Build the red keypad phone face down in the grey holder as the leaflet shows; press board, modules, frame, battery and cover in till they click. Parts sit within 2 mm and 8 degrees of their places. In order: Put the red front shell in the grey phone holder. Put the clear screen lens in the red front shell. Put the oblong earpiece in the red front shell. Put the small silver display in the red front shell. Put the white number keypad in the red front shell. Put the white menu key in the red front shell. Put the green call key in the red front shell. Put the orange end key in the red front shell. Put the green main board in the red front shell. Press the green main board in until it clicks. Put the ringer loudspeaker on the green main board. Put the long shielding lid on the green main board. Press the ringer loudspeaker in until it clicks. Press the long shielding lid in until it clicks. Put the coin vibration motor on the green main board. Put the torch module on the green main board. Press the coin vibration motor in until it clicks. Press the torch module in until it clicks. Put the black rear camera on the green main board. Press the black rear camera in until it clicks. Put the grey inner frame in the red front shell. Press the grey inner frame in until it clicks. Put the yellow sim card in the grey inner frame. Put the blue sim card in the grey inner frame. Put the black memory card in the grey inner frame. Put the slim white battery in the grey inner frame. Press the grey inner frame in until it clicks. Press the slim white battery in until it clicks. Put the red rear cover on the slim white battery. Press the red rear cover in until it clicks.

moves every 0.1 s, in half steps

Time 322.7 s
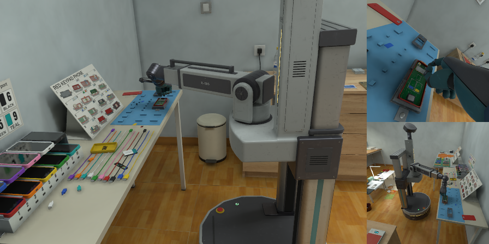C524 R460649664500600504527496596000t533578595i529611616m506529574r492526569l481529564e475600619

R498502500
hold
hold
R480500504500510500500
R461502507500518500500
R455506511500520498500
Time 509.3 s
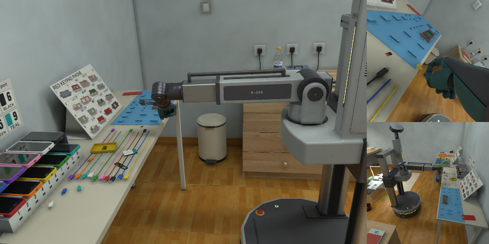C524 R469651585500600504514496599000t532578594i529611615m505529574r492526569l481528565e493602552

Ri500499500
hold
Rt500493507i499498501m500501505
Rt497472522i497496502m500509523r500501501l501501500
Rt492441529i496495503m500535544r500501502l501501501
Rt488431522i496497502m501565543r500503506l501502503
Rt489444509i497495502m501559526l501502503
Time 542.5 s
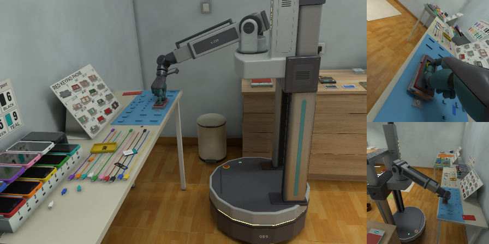C524 R458654679499600497470496405000t533578594i529612615m505529574r492526568l481529564e485596699

R499502506i500497501
R503502504
R504502501
R504502501
R503502504
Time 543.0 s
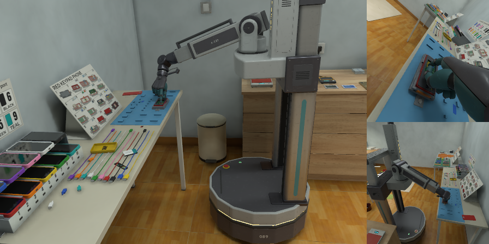C524 R459654680499600497470496405000t533578594i529611615m505529574r492526568l481529564e486596700

hold
Ri501497501
R500500502
R498496500
R490482492i500497501
R482470479
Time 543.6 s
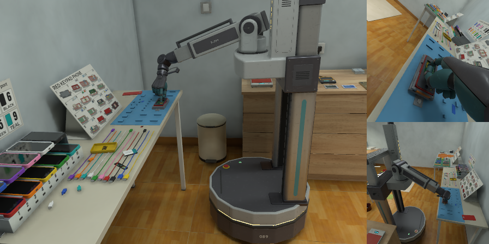C524 R458652679499600497470497405000t533578594i529608616m505529574r492526568l481529564e485594699

R465474458502500500500i500501500
R450484438i500502499
R444490431502500498500
R444490429502500498500
R446490433502500500500
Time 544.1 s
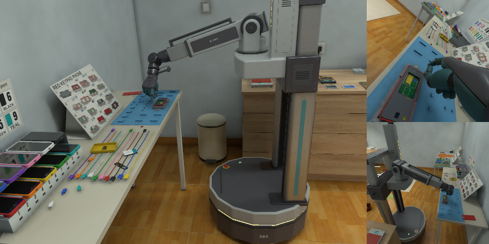C524 R446647663501600499470500405000t533578594i529610615m505529574r492526568l481529564e474590686

R452490438
R460494453500502502500
R474496468
R487498484
hold
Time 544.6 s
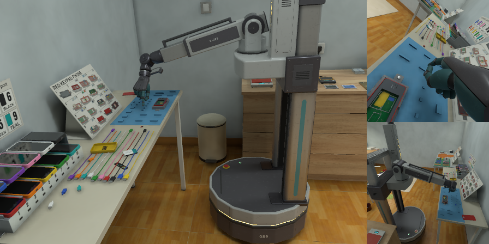C524 R437645652500600501469501405000t533578594i529610615m505529574r492526568l481529564e466588676

hold
hold
R517502523
R533504547
R547506562498500500500
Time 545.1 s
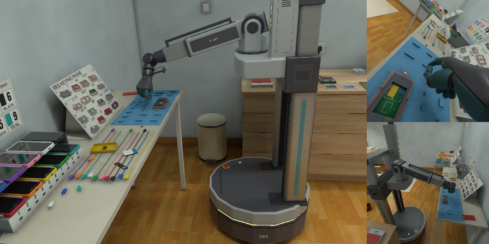C524 R442646658499600500469500405000t533578594i529610615m505529574r492526568l481529564e469589680

R552508571496498501500
R555510575
R555510573498500498500
R552512568
R543516557498500498500
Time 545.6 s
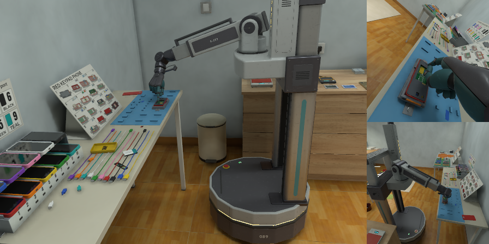C524 R457649677499600497470496405000t533578594i529610615m505529574r492526568l481529564e483591696

R523522534
R506526511
R498522500
R498514500502500500500
hold
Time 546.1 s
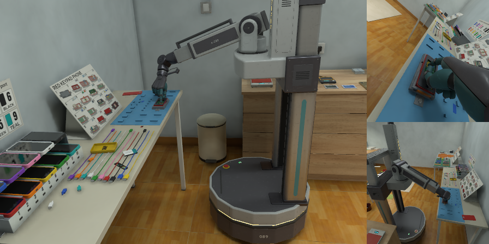C524 R459654680499600497470496405000t533578594i529610615m505529574r492526568l481529564e485596700

hold
R500502502i499500500
R503502504i499500501
R503502504
R503502504i500498501
R503502504i501499501
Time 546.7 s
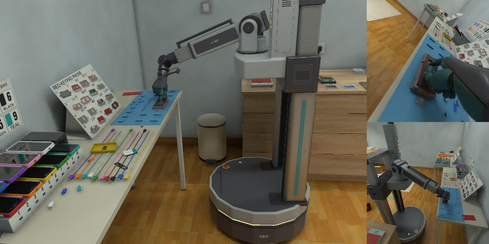C524 R460654680499600496470496405000t533578594i528612615m505529574r492526568l481529564e486596701

R505502503
R505502503i501498501
R503502504i501497501
hold
R500500500i500498501
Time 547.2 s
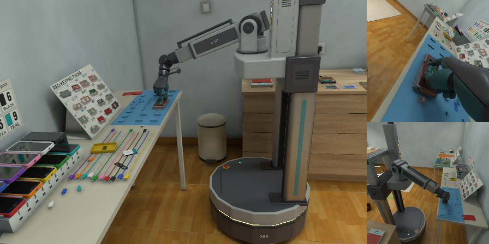C524 R461654681499600496469496405000t533578594i529612615m505529574r492526568l481529564e487596701

Ri500498500
R498496498
R490482492
R480468479i500498501
R463472456502500500500i500500501
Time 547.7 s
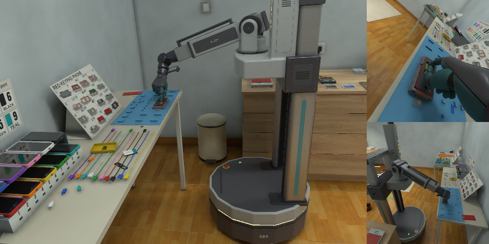C524 R459650679499600497470497405000t533578594i529610615m505529574r492526568l481529564e486593699

R447484437
R440490430502500500500i500501500
R442490430502500500500
R444490431i500501499
R447490435500500500500
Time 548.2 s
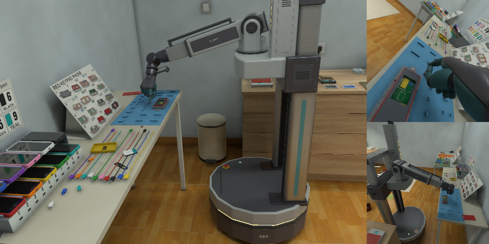C524 R444646660500600499470499405000t533578594i529611616m505529574r492526568l481529564e472589683

R458494449i499500500
R471496467i500499500
R485498485500500502500
hold
hold
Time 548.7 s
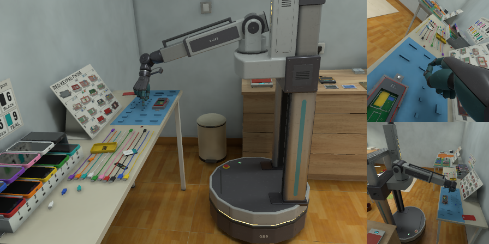C524 R438645652500600500470500405000t533578594i529610615m505529574r492526568l481529564e466588676

hold
R517504523
R535506546498500500500
R548508562496500499500
R557510573496500499500
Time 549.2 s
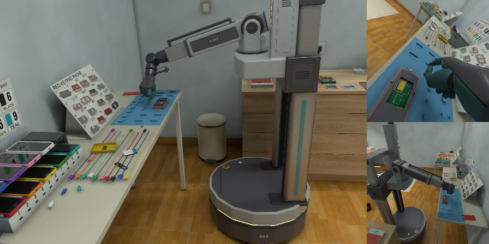C524 R446647662500600498470498405000t533578594i529610615m505529574r492526568l481529564e473590684

R559510574
R559510572498500500500
R543518555
R525526534
R509526517
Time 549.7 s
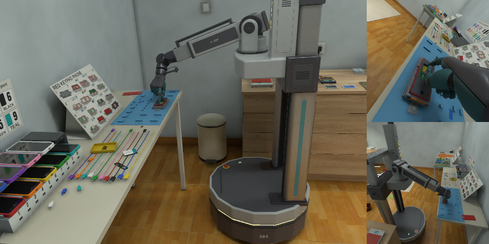C524 R457651677498600496470496405000t533578594i529610615m505529574r492526568l481529564e484594697

R503518506500500498500
R500512502
R498508502
R499504504
R499502506
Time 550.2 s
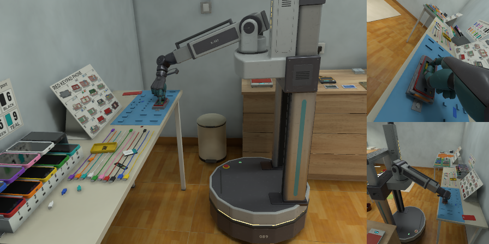C524 R458654678499600496470496405000t533578594i529611615m505529574r492526568l481529564e484596698

R499500506
R501500506i499498501
hold
hold
R498500500
R498498500i500498501
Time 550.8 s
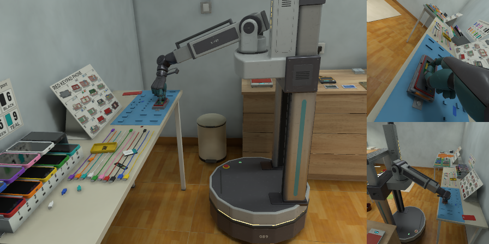C524 R458654678499600496470496405000t533578594i529610615m505529574r492526568l481529564e485596699

hold
R496496499
R485482485i500500501
R471470467502500500500i500501500
R455474444i500501499
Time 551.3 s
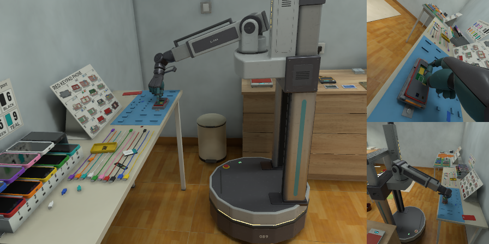C524 R454649673499600497470497405000t533578594i529610616m505529574r492526568l481529564e482593696

R441482424502500500500i500501499
R436486419502500500500i500499500
R438488420502500500500i500500499
R452490438
R465494458
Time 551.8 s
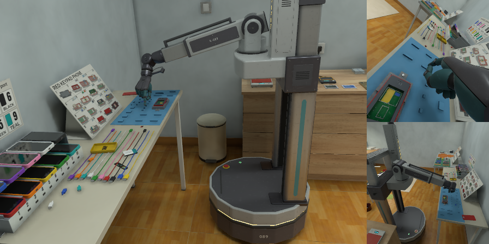C524 R439646654500600500470500405000t533578594i529610615m505529574r492526568l481529564e468589679

R482498479500500500500
hold
hold
hold
R518502529498500502500
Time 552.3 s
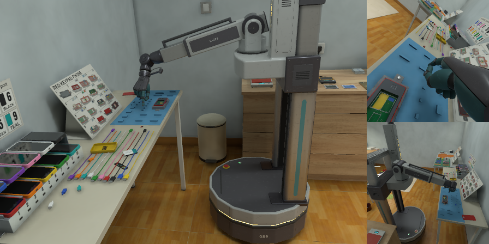C524 R438645652500600500470500405000t533578594i529610615m505529574r492526568l481529564e466589676

R536506558
R550510578498500500500
R555510585498500500500
R555510587498500500500
R550510582498500500500
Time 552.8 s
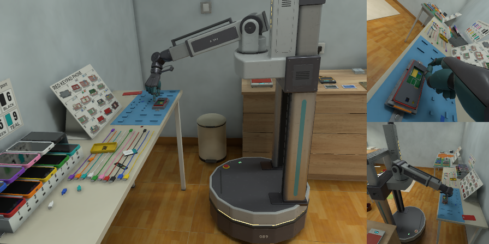C524 R452648674498600497470497405000t533578594i529610615m505529574r492526568l481529564e479591693

R535516556498500500500
R518524531
R507524513
R501522504
R500516500
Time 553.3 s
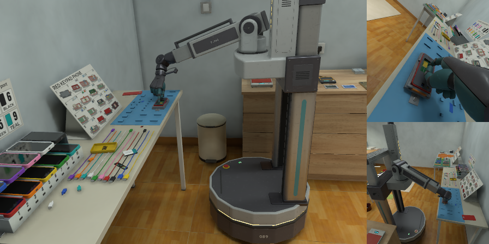C524 R456654680498600496470496405000t533578594i529610615m505529574r492526568l481529564e483596701

R500508500
R502502500
R506500499i500499501
R506500499
R506502499
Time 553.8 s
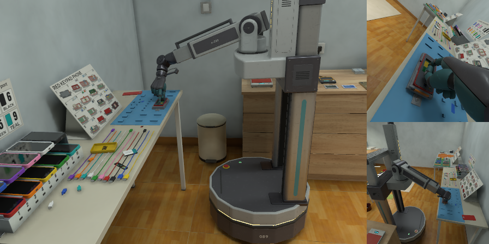C524 R457654680498600496470496405000t533578594i528611616m505529574r492526568l481529564e484596700

R506502499
R504500501
R502496502i501499500
R499488496
R486478480
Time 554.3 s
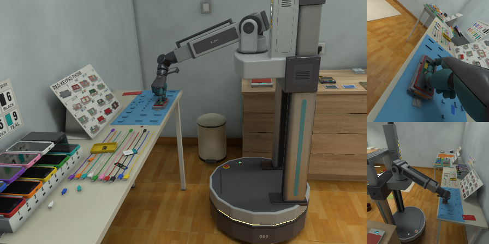C524 R458652679498600496470496405000t533578594i529610616m505529574r492526568l481529564e485595700

R468472461502500500500
R450476438
R438484422502500500500
R435488417502500500500
R438488420502500500500
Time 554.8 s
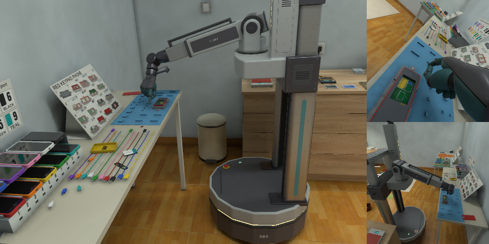C524 R444647660499600499470499405000t533578594i529610616m505529574r492526568l481529564e474590685

R450490438
R465492458500500500500
R484496479
R495500493
hold
hold
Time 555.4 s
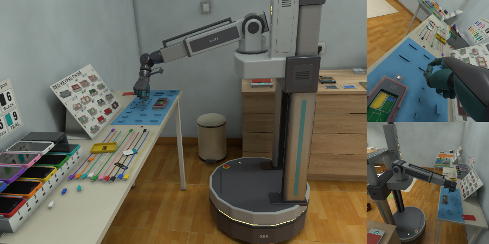C524 R438645652500600500470500405000t533578594i529610616m505529574r492526568l481529564e466589676

R501494516500518500500
R504490534500538500500
R509492545498552502500
R510498551498562502500
R512500555498566500500
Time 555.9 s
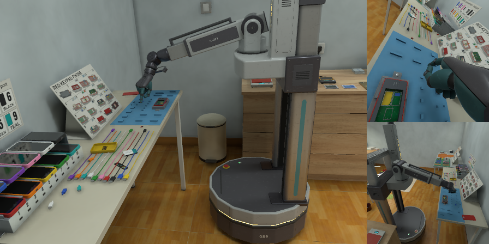C524 R439644661499600499437499422000t533578594i529610616m505529574r492526568l481529564e477587680

R510500555500566502500
R511500557500568502500
R510500555500566502500
R510500555500566502500
R510500553500568502500
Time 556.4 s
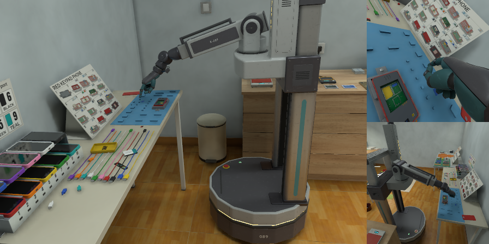C524 R442644676498600498403497474000t533578594i529610616m505529574r492526568l481529564e492587681

R510500553502568502500
R508500553502566502500
R508500553502564502500
R507504549502560502500
R504522534502542502500
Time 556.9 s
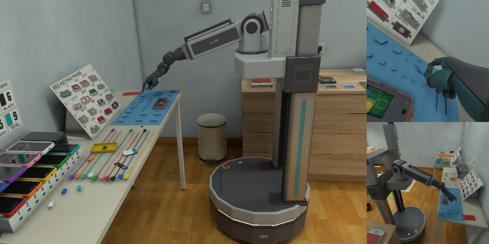C524 R445644690496600500406496535000t533578594i529610616m505529574r492526568l481529564e497587679

R501536516502520500500
R499526504
hold
hold
hold
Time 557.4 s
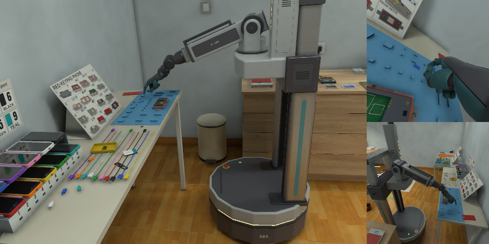C524 R445649692496600501410496543000t533578594i529610616m505529574r492526568l481529564e496591678

R491522485
R486540470502500498500
R487538472
R490528481
R494520491
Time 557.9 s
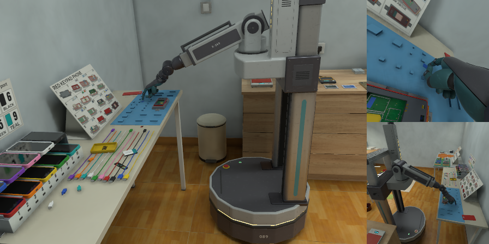C524 R443657687497600502410497543000t533578594i529610616m505529574r492526568l481529564e493597673

R498514498500498500500
R505508513500490500500
R513504526500480500500
R517502537500472498500
R518500543500468498500i499499501
